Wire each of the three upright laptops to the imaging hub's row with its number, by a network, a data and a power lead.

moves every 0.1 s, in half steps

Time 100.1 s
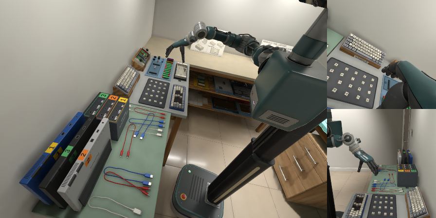C542 R536604491500600500406500535096t515488623i521606624m504606625r487607622l472604602e641565491

R502498496
B502503505
B506509517
B512519534
B517528550
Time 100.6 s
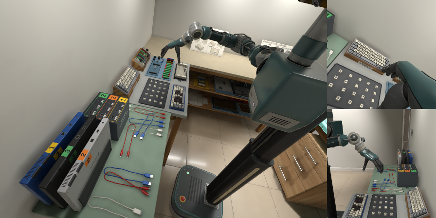C542 R525603481499600500404499529096t515488623i521606624m504606625r487607622l472604602e632566489

R493500493 B521536562
B523539569
B524540571
B522538567
B519534559
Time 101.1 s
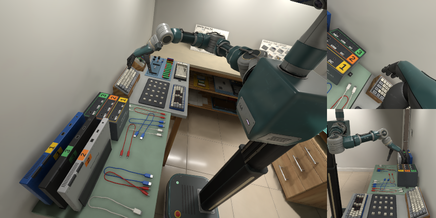C542 R480604435500600500400500504096t515488623i521606624m504606625r487607622l472604602e585565470

B515527547
B511518533
B505508515
hold
hold
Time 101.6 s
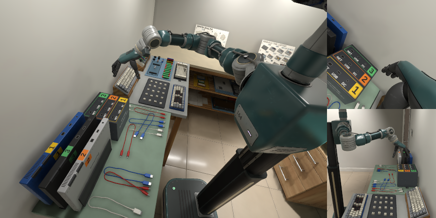C542 R470604419500600500400500497096t515488623i521606624m504606625r487607622l472604602e568565459

hold
hold
hold
hold
hold
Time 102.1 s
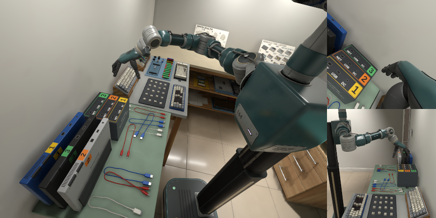C542 R470604418500600500400500497096t515488623i521606624m504606625r487607622l472604602e567566459

hold
hold
hold
hold
Ri498500500m500487500r500495501
Ri496500500m500461491r500472499l501485506
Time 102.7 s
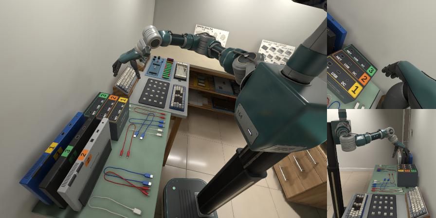C542 R470604418500600500400500497096t515488623i520606624m504597625r488603622l472604603e567565459

Ri495500500m501444468r501440477l505454502
Rm502455454r502443452l507437477
Ri498500500m502479461r505468448l506454454
Rm501495480r502494469l504483458
Rr500500490l500500480
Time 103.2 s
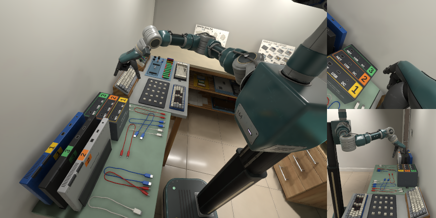C542 R470604418500600500400500497072t515488623i515605624m506544575r490540568l478538563e567565459

Rr500500498l500502495
R506496496498496500500t500504501i500496501r500500499l501501498
R513492493496486498500t500510501i500490501r500500499
R523494490492476495500t500512501i500489501
R529508488489470493500t500513500i500487500
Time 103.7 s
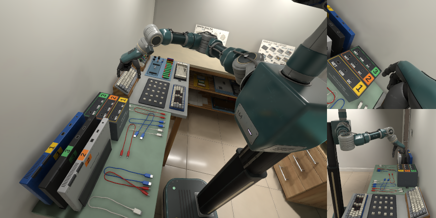C542 R473603417502600496401502484055t515499624i515594625m506544575r490540566l479539560e569564459

R531522485487466493500t500512500i500487500
R531532485487466493500t500513500i500487500
R531534485487466493500t500514500i500487500
R533536485489466493500t500512500i500488500
R533536485489466493500t500510500i500488500
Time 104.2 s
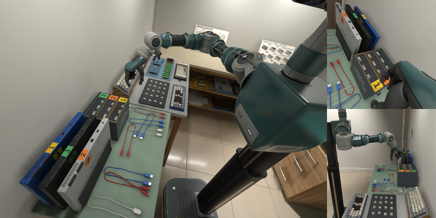C542 R481612413511599488411505454025t515519624i516573625m506544575r490540566l479539560e573563460

R533540485489468493500t500508500i500489500
R531540483489468491500t500509500i500496500
R531540483489466491500t500505500i500496500
R533540483489464491500t500504500
R533540483491466491500t500501500
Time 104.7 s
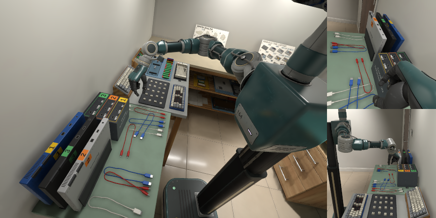C542 R489623409524596483430505429012t515528625i516565625m506544575r490540566l479539560e572567460

R533542483491466491500t500506498i500494498m500500498r500500498l500500498
R533542483491466489500t500501500i499500500m500500499r500500499l500500499
R533542483491466489500t500504499i500497499
R531540483493466489500t500506499i501494499m500500498r500501498l500500498
R531540483493466489500t500499501i500501501m500500501r500500501l500500501
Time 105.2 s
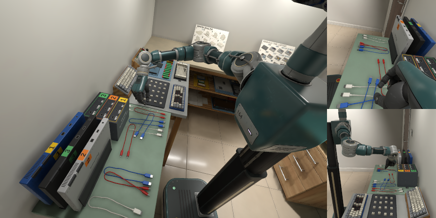C542 R498634406538592486455504411002t515534623i516559624m506544572r490541564l479539558e566575456

R531542483493466489500
R533544483493466489500
R533544483495466488500t500499500
R533546483495468488500e470530476
R533548483495468488500
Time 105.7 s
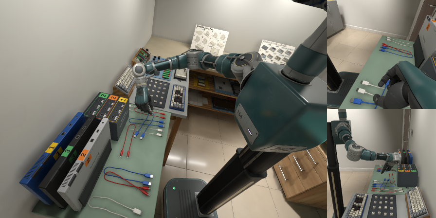C542 R506646402551586494485502401008t515530624i515563626m506544574r490540566l479539560e559584451

R529548486495472490500
R527550488497478492500
R523542492498486494500
R514522497500492498500
hold
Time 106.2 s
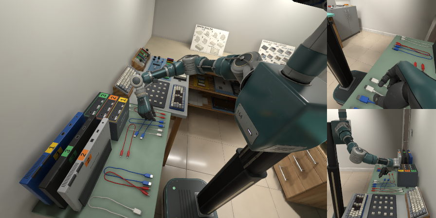C542 R511655401555583500500500400008t515530624i515563626m506544574r490540566l479539560e555591446

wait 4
R502498496
hold
hold
hold
R514518503
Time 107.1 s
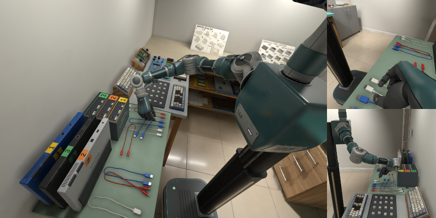C542 R511655400555583500500500400008t515530624i515563626m506544574r490540566l479539560e555591446

R527538506
R533548509
R527542508
R516526505
R508510499
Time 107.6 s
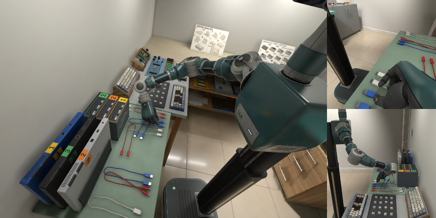C542 R517665402555583500500500400008t515530624i515563626m506544574r490540566l479539560e558593446

hold
R502498498
R504500500
R512510497498500500500
R520522496496500500500
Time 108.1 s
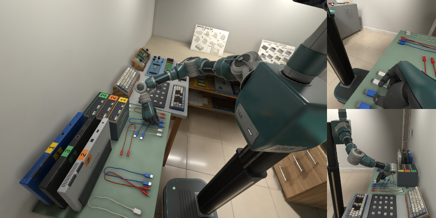C542 R518666402555583500500500400008t515530624i515563626m506544574r490540566l479539560e559593446

R520528496496500500500
R516526499
R512522497498500500500
R510520497
R506516498
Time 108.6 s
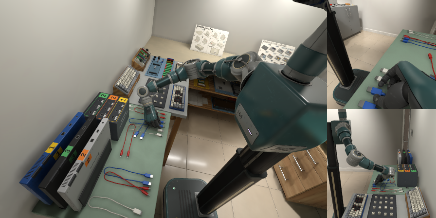C542 R521673402555583497499497400008t515530624i515563626m506544574r490540566l479539560e560596445

R502512500
hold
Rt497499500
R506508498
Rt496499500i499500499
hold
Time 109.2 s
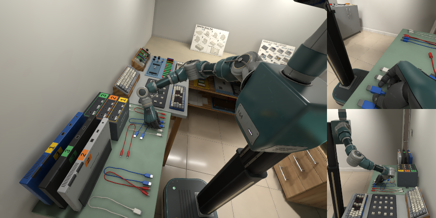C542 R521674402555583498500497400008t517530624i515563625m506544574r490540566l479539560e560597445

R504504500t495499500
R502500498i499501500
Rt497502500i500499500
R502500498t498506499i501494499m500500498r500500498l500500498
Rt499511497i502490497m500500497r500500497l501500497
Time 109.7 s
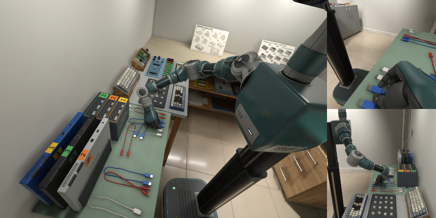C542 R521674402555583498500498400005t517532624i516560624m506544573r490540565l479539559e560597445

Rt497498500i499503501m500500501r500500501l501500500
Rm500500502r500500502l500500501
Rt497496501i499505501l500500502
Rt496496501
Rt496496501i499503501
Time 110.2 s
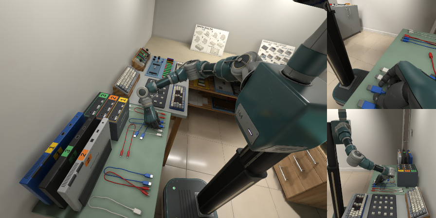C542 R521674402555583497500497400008t517532624i515564625m506544575r490540566l479539560e560597445

Rt497500500i500498500
Rt498504500i501494500
Ri501493499
Ri501494500
Rt498502499i500497499
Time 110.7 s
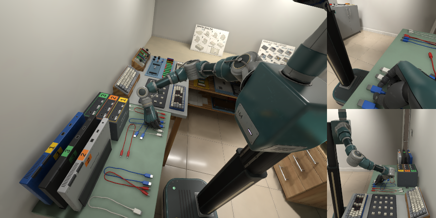C542 R521674402555583498500497400004t517533625i516560626m506544574r490540566l479539560e560597445

Rt499506498i501493498m500500498r500500498l500500499
Rt499510497i501489496m500500497r500500497l500500497
Rt500512496i502489496m500500497l501500497
Rt499512496m500500497r500500497
Rm500500497r500500497l501501498
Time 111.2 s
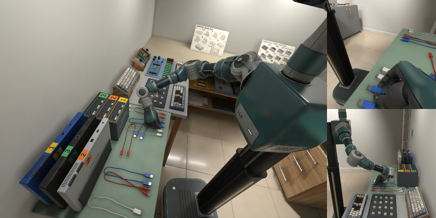C542 R521674402555583498500497400003t517534624i516559625m506544571r490540563l479539557e560597445

Rm500500497l500500498
Rm500500497r500500497l500500498
Rt499511497m500500497l500500498
R502496498t499514496i502487496m500500497r500500497l500501498
R500482498500500502500t500518494i503483494m500500497l500501498
R498464498t500516495i502485495m500500497r499501498l500501498e503476516
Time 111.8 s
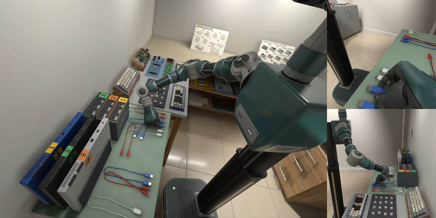C542 R521672402555584498500497400002t516534624i517559626m507544565r491540558l479541553e560596445

R498448498498502504500t501509497i501490496
R496436496498502506500t501507498i501492497m500501498l500501499
R494418495501502512500r500501499
R489404493501502516500t501508498
R489394493500502520500r500502499
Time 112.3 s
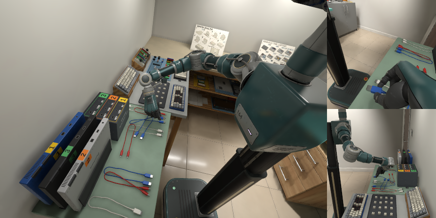C542 R518652401546589497498497400004t516534624i516559625m507545563r490541556l478542551e564585452

R489392491500504522500
R487392491500504526500
R487392489500504528500
R487392489502504530500t502509498
R487392489502506530500t502510497i501491497
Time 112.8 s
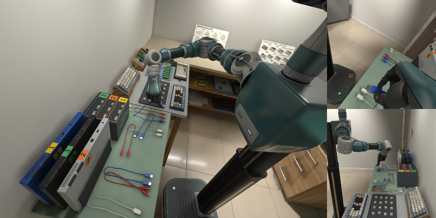C542 R514623399522598497495498400004t516534624i516559625m507545563r490543556l478542551e572569459

R487394487503506532500t502512497i501489497
R487394487503504534500t501513496i501487496
R487394487503504536500t501515495i502485495
R485394487503504536500t501516494i503483493
R485396487503504536500t501518494i503481493
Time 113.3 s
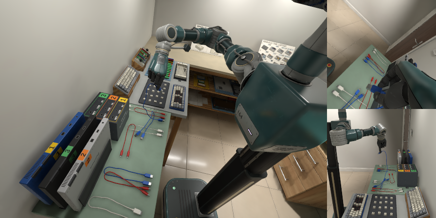C542 R509595396490600500492499400003t517535624i516559625m507545562r490543556l478542551e580556462

R487396485503504536500
R487396485503506536500i503482493
R487396487505506536500
R487396487505504534500
R487396485505502534500
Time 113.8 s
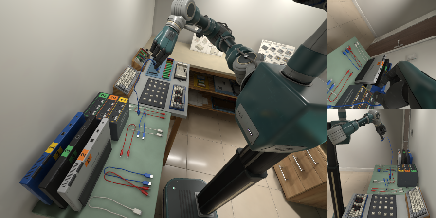C542 R504568394460591505488500401003t517535624i516559626m507545562r490543556l478542551e583552462

R487396485505504532500e466518497
R489396485504504530500e447518494
R489402487504502528500e437514489
R491412489504502524500
R495426492503502516500
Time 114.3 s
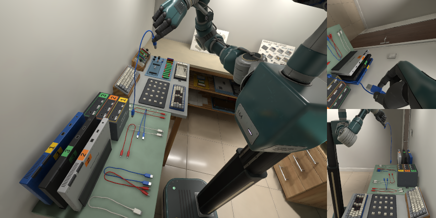C542 R500542391439579509485500401003t517535624i516559626m507545562r490543556l478542551e567557459

R500442494503502510500t501515494i502485494
R502466494t501510497i502490497
Rt500508497i501492497
R502498498
hold
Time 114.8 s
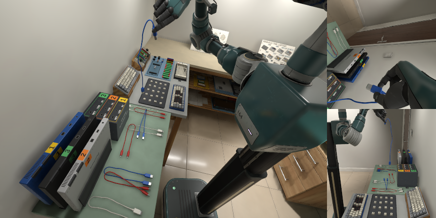C542 R500536391437577510484500401003t517534624i516559625m507545563r490543556l478542551e559556457

hold
hold
hold
hold
hold
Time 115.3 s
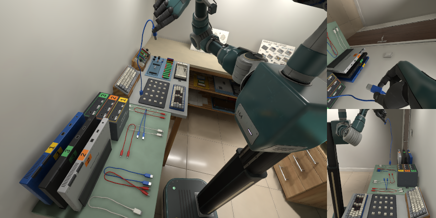C542 R499537391437577510484500401003t517534624i516559625m507545563r490543556l478542551e560556457

hold
hold
hold
hold
hold
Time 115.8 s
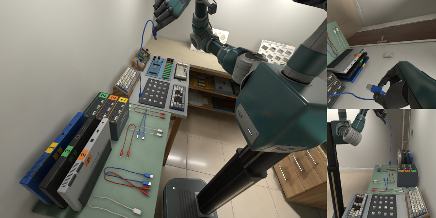C542 R500537391437577510484500401003t517534624i516559625m507545563r490543556l478542551e560556457

hold
hold
hold
hold
hold
